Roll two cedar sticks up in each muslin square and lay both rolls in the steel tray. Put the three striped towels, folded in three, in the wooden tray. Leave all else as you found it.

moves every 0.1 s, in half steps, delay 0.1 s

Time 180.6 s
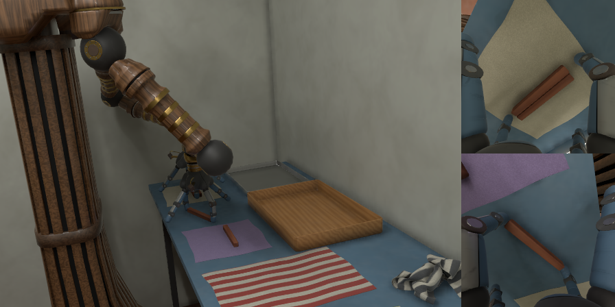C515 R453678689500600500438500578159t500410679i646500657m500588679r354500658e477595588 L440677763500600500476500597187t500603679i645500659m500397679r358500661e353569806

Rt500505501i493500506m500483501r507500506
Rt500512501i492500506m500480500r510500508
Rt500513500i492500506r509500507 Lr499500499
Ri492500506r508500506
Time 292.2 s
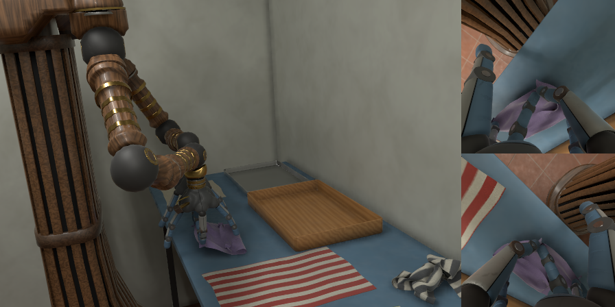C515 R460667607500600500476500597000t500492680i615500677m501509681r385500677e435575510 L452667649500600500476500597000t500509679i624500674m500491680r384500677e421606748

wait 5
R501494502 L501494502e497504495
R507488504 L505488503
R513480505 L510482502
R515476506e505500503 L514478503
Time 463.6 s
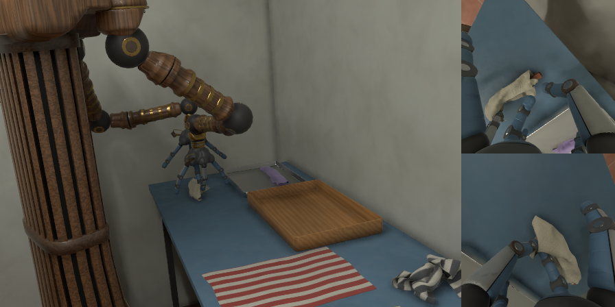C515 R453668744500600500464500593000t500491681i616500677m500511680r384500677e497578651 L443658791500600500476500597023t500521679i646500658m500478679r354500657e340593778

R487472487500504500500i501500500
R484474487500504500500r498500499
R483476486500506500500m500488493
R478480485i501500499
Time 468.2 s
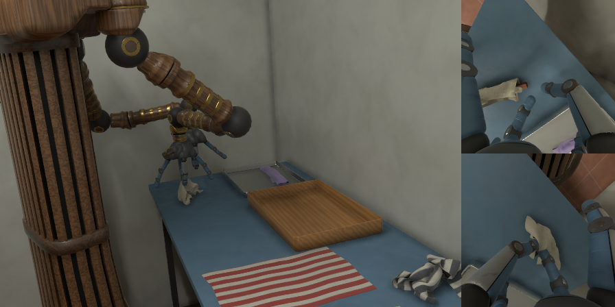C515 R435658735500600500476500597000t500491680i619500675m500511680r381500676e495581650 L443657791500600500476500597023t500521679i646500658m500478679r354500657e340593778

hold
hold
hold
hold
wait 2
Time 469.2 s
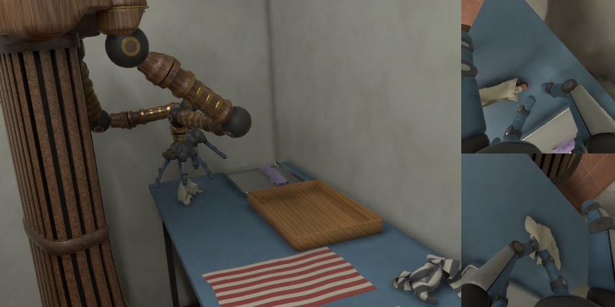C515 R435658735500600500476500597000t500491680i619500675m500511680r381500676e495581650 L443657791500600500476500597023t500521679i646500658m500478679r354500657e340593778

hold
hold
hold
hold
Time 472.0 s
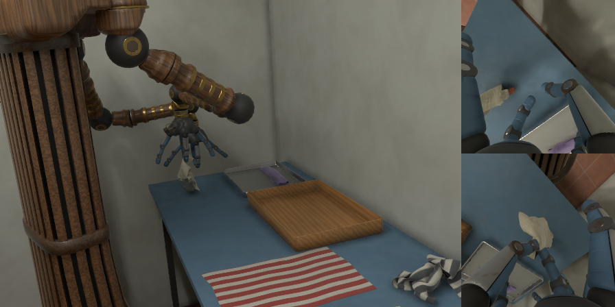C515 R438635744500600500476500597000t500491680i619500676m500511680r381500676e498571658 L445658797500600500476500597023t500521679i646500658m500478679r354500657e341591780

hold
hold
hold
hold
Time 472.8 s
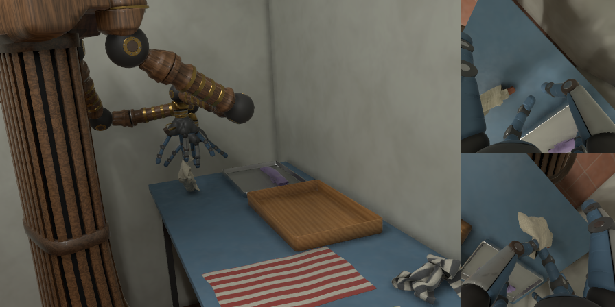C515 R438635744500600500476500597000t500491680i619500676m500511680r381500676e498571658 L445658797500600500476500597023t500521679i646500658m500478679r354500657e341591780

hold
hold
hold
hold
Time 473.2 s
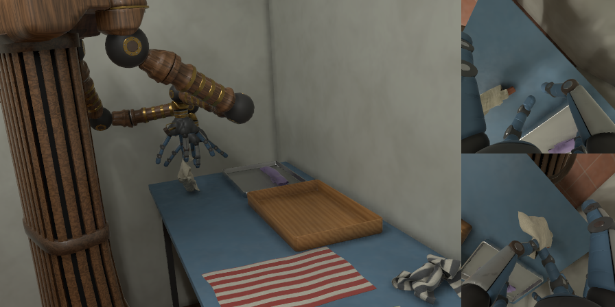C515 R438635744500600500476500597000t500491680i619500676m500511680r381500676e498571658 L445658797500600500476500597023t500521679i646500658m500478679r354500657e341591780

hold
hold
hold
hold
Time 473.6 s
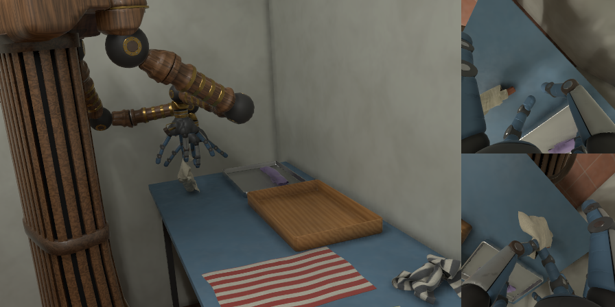C515 R438635744500600500476500597000t500491680i619500676m500511680r381500676e498571658 L445658797500600500476500597023t500521679i646500658m500478679r354500657e341591780

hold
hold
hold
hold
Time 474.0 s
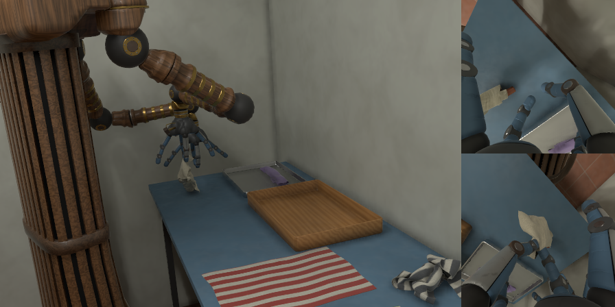C515 R438635744500600500476500597000t500491680i619500676m500511680r381500676e498571658 L445658797500600500476500597023t500521679i646500658m500478679r354500657e341591780

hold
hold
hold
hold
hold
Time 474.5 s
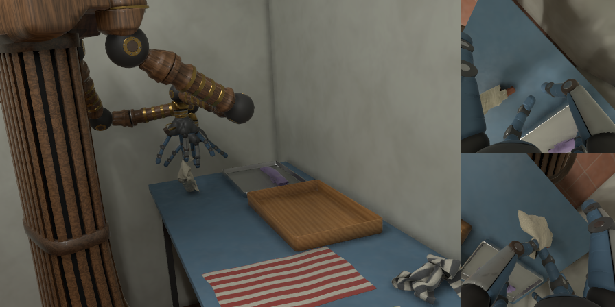C515 R438635744500600500476500597000t500491680i619500676m500511680r381500676e498571658 L445658797500600500476500597023t500521679i646500658m500478679r354500657e341591780

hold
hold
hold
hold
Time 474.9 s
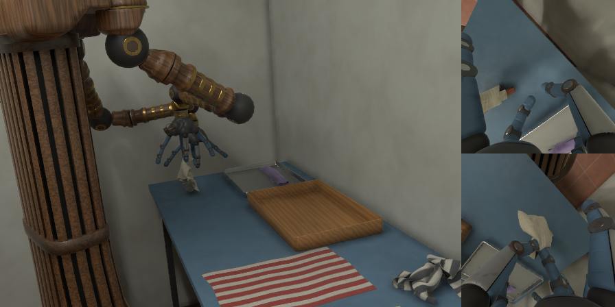C515 R438635744500600500476500597000t500491680i619500676m500511680r381500676e498571658 L445658797500600500476500597023t500521679i646500658m500478679r354500657e341591780

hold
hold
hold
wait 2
L486502492500508500500
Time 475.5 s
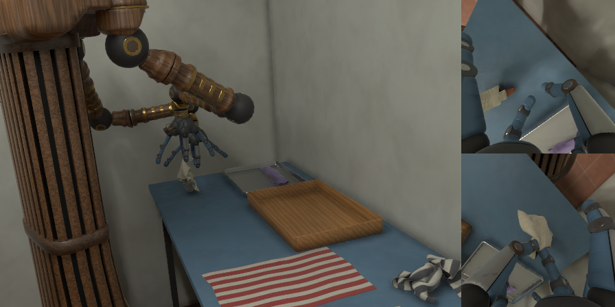C515 R438635744500600500476500597000t500491680i619500676m500511680r381500676e498571658 L445658797500600500476500597023t500521679i646500658m500478679r354500657e341591780

L471508485500516500500
L467508484500516500500
L468508482500516500500e475498503
L470510483500516500500
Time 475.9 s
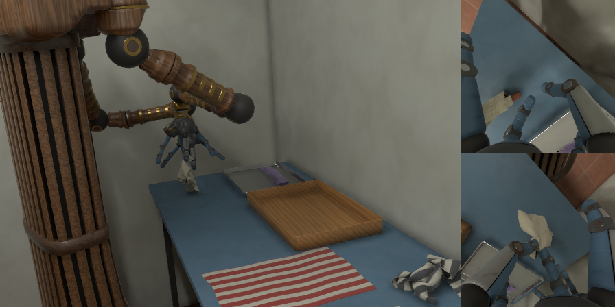C515 R438635744500600500476500597000t500491680i619500676m500511680r381500676e498571658 L438660794500600500488500599023t500521679i646500658m500478679r354500657e334591779

L470510486500516500500
L468510485499516502500
L471508485499516502500
L482504491500510500500
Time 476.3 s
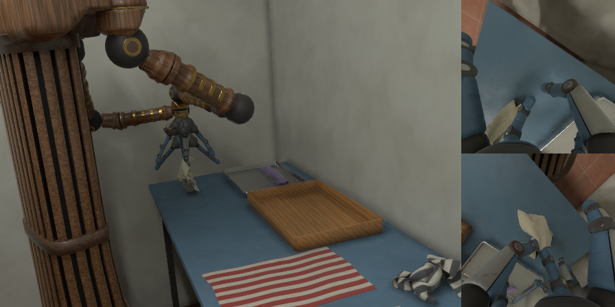C515 R438635744500600500476500597000t500491680i619500676m500511680r381500676e498571658 L432662791500600500499500600023t500521679i646500658m500478679r354500657e327591778

hold
hold
hold
hold
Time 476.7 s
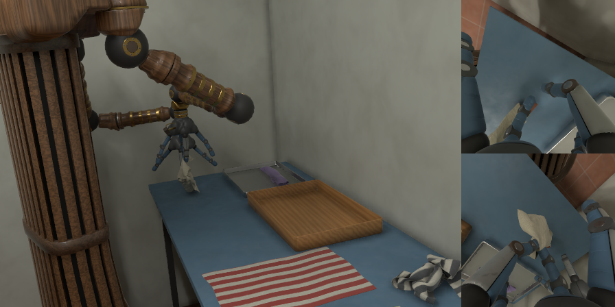C515 R438635744500600500476500597000t500491680i619500676m500511680r381500676e498571658 L431663791501600500502500600023t500521679i646500658m500478679r354500657e327591778

hold
hold
hold
hold
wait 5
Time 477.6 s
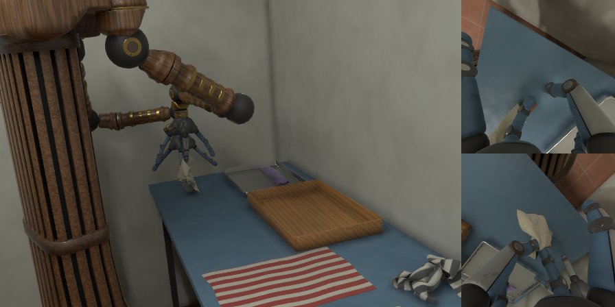C515 R438635744500600500476500597000t500491680i619500676m500511680r381500676e498571658 L431663791500600500502500600023t500521679i646500658m500478679r354500657e327591778

hold
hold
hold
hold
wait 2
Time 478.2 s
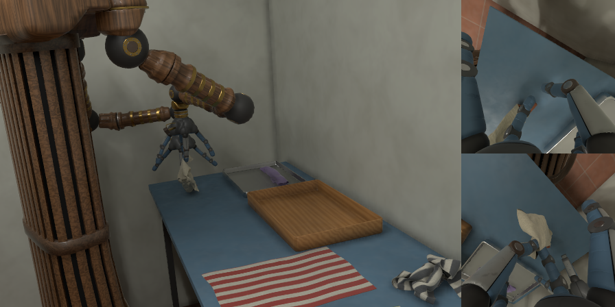C515 R438635744500600500476500597000t500491680i619500676m500511680r381500676e498571658 L431663791500600500502500600023t500521679i646500658m500478679r354500657e327591778

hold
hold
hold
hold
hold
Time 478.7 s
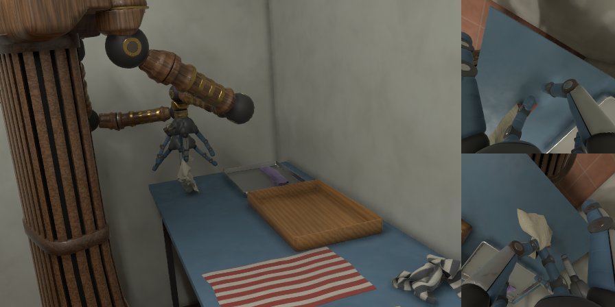C515 R438635744500600500476500597000t500491680i619500676m500511680r381500676e498571658 L431663791500600500502500600023t500521679i646500658m500478679r354500657e327591778

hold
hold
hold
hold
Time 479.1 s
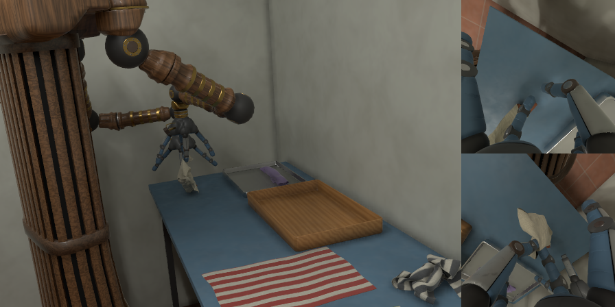C515 R438635744500600500476500597000t500491680i619500676m500511680r381500676e498571658 L431663791500600500502500600023t500521679i646500658m500478679r354500657e327591778

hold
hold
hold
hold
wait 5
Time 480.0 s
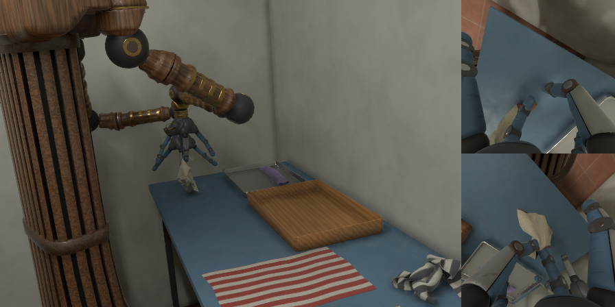C515 R438635744500600500476500597000t500491680i619500676m500511680r381500676e498571658 L431663791500600500502500600023t500521679i646500658m500478679r354500657e327591778

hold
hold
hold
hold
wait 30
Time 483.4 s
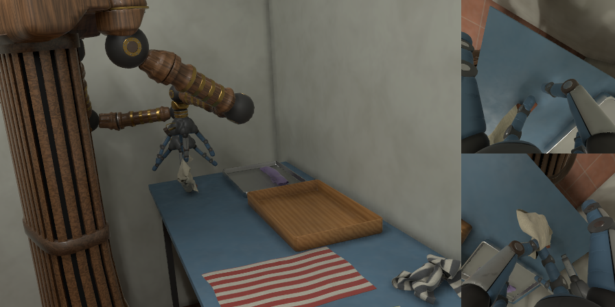C515 R438635744500600500476500597000t500491680i619500676m500511680r381500676e498571658 L431663791500600500502500600023t500521679i646500658m500478679r354500657e327591778

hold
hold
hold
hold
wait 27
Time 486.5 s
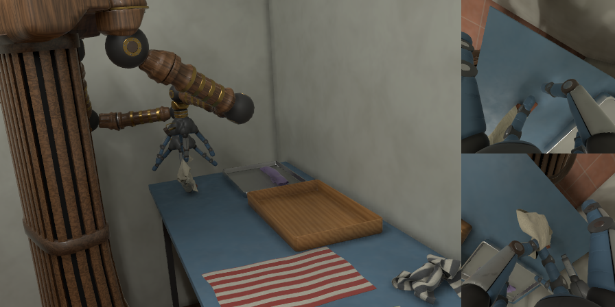C515 R438635744500600500476500597000t500491680i619500676m500511680r381500676e498571658 L431663791500600500502500600023t500521679i646500658m500478679r354500657e327591778

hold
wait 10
L506494499499494502500
L513490500497486500500
L522486502496478499500
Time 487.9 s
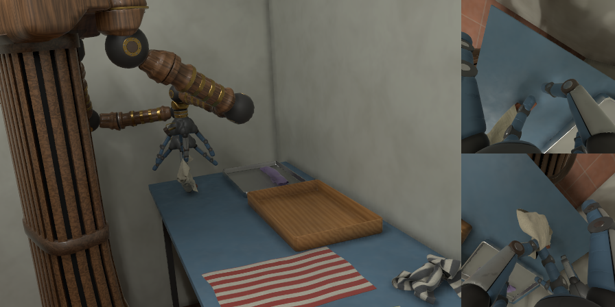C515 R438635744500600500476500597000t500491680i619500676m500511680r381500676e498571658 L432662791500600498496502600023t500521679i646500658m500478679r354500657e328592778

L529484505494470501500
L532484505494468501500
L530484504494468501500
L529484503496468499500
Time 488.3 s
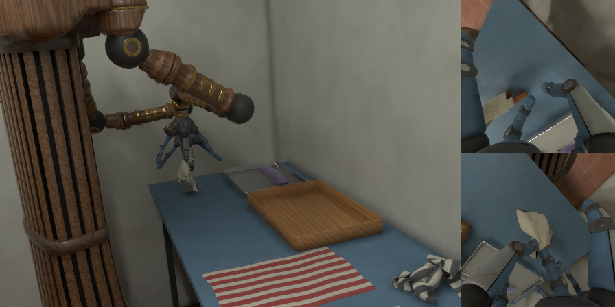C515 R438635744500600500476500597000t500491680i619500676m500511680r381500676e498571658 L439658793501600494472506596023t500521679i646500658m500478679r354500657e336593777

L531486499494468498500
L528488497493470499500
L527490496493470502500
L528492494490470502500
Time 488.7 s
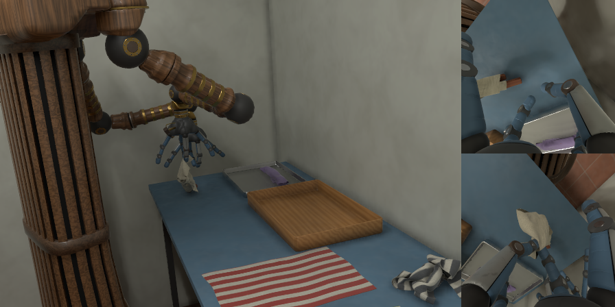C515 R438635744500600500476500597000t500491680i619500676m500511680r381500676e498571658 L445656793502599488450511586023t500521679i646500658m500478679r354500657e343595776

L527494491490470502500
L527496488492468501500
L524496489492470501500
L520494491493476502500
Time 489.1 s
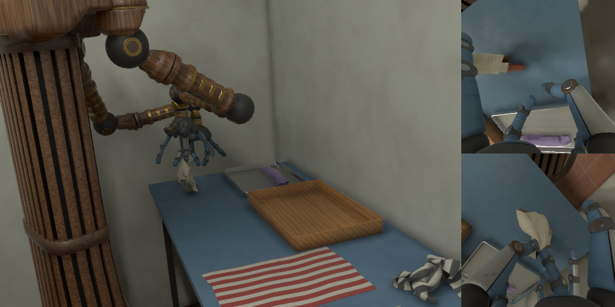C515 R438635744500600500476500597000t500491680i619500676m500511680r381500676e498571658 L452655791504598481430516570023t500521679i646500658m500478679r354500657e349596774

L513496493496484502500
L508498493498492499500
hold
hold
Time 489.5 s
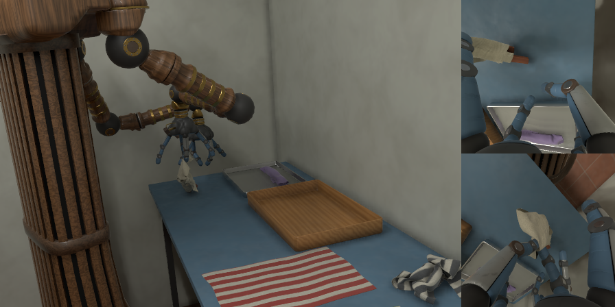C515 R438635744500600500476500597000t500491680i619500676m500511680r381500676e498571658 L454655790505598480425517564023t500521679i646500658m500478679r354500657e351597773

hold
hold
hold
hold
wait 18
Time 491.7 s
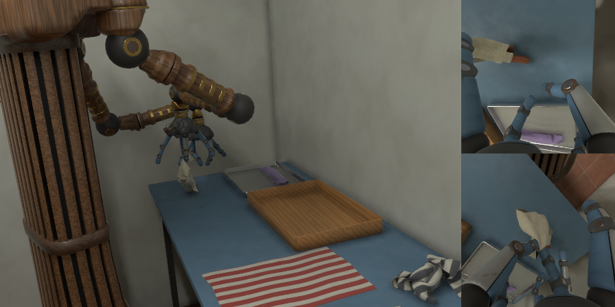C515 R438635744500600500476500597000t500491680i619500676m500511680r381500676e498571658 L454655790505598480425518564023t500521679i646500658m500478679r354500657e351597773

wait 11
R501498493
R502496488
R501494486
R504494483
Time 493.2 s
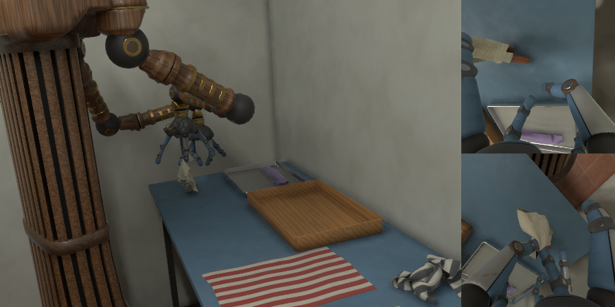C515 R439634743500600500476500597000t500491680i619500676m500511680r381500676e499571657 L454655790506598480425518564023t500521679i646500658m500478679r354500657e351597773

R505494481
R504494483
R504494483
R505492481
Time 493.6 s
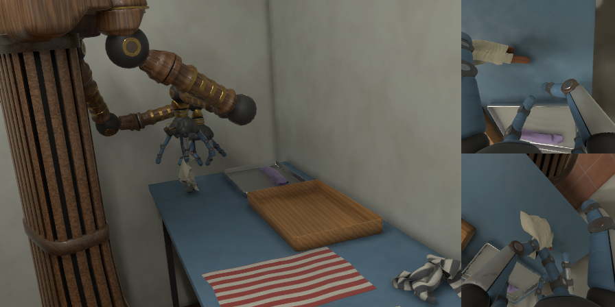C515 R440633739500600500476499597000t500491680i619500676m500511680r381500676e500572654 L454655790506598480425518564023t500521679i646500658m500478679r354500657e351597773

R503492480
R502494481e508494491
R504494483
R505494481
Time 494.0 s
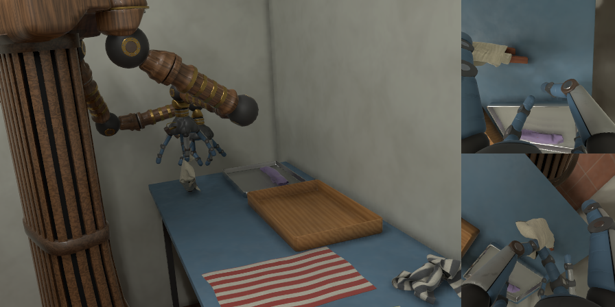C515 R441632735500600501476499597000t500491680i619500676m500511680r381500676e502571651 L454655790506598480425518564023t500521679i646500658m500478679r354500657e351596773

R503496480
R503494480
R503494480
R505496481
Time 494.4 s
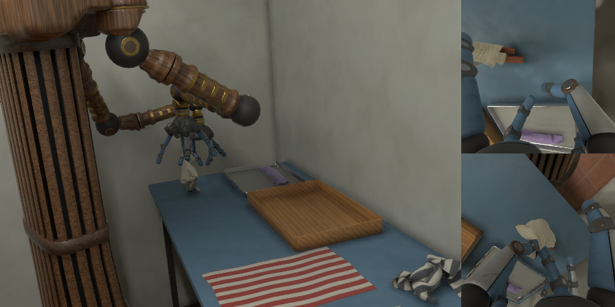C515 R441631732500600500476499597000t500491680i619500676m500511680r381500676e504572648 L454655790506598480425518564023t500521679i646500658m500478679r354500657e351596773

R504496483
R502496481
R503496480
R503496480
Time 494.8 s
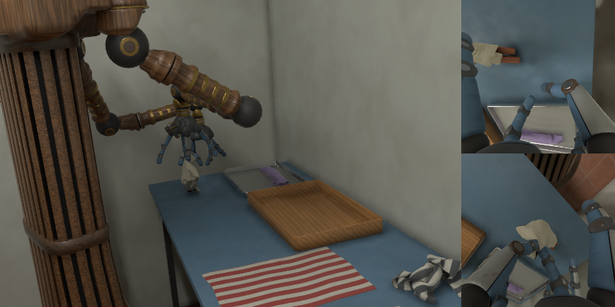C515 R442631728500600500476499597000t500491680i619500676m500511680r381500676e505572644 L454655790506598480425518564023t500521679i646500658m500478679r354500657e351596773

R503498480
R505498481
R505496481
R503496480
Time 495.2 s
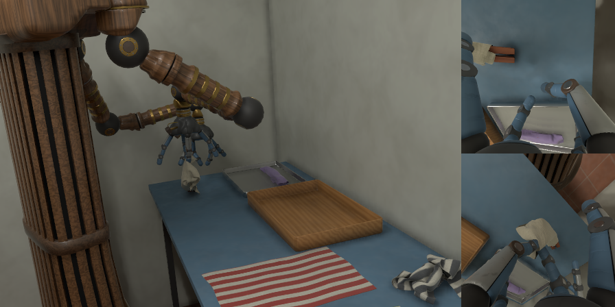C515 R443630724500600500476499597000t500491680i619500676m500511680r381500676e506573641 L454655790506598480425518564023t500521679i646500658m500478679r354500657e351596773

R503498480
R502498481
R503496484
R502498488e507494495
